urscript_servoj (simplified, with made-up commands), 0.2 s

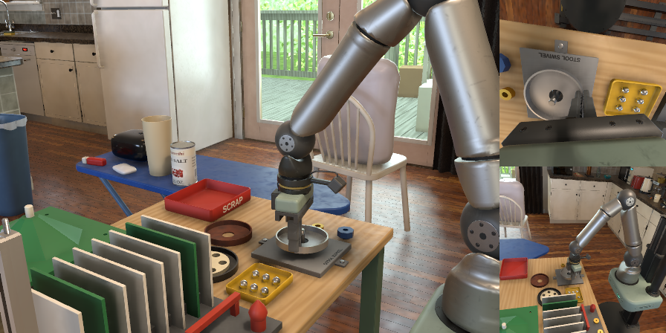R joints 17 16 16 130 -7 35 -9, 413 -17 46, 0 0 -100, -22 98 0, 3. Torso joints 365. Base. Camera -58 817 533, 54 -78 -32, -83 -56 -2
servoj([0.2917, 0.2736, 0.2715, 2.2641, -0.1209, 0.6182, -0.1507])
rq_move(247)
set_torso([0.365])
set_base([0.000, 0.000, 0.0000])

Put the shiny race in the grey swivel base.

servoj([0.2832, 0.2824, 0.2659, 2.2676, -0.1336, 0.6057, -0.1372])
rq_move(255)
set_base([0.000, 0.000, -0.0001])
